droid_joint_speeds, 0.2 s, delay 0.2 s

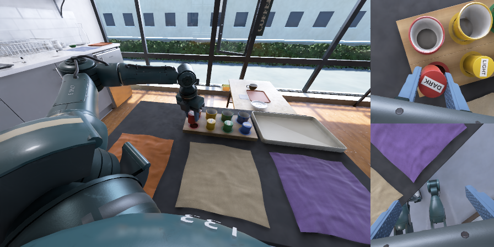R joints 113 49 -85 117 114 -103 72, 358 -179 980, 0 0 -100, 0 -100 0, 110. L joints 114 72 -115 111 86 -75 44, 461 356 845, 25 2 -97, 9 -100 0, 38. Torso joints 252. Base. Head 43 39. Camera 92 58 1191, 57 53 -63, 68 -73 0

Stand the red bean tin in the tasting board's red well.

[0.00, 0.00, 0.00, 0.00, 0.00, 0.00, 0.00, 0.00, -0.01, -0.03, -0.01, 0.00, -0.01, 0.02, 0.01, 0.70, 0.000, 0.000, 0.000, 0.00, 0.00, 0.00]
